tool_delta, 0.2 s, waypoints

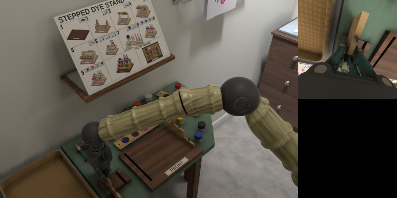R -215 903 648, -1 100 0, 76 0 64, 9. Base. Camera 976, -3 63 77, 100 4 0

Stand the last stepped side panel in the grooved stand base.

R500500484500500500491 B500500500
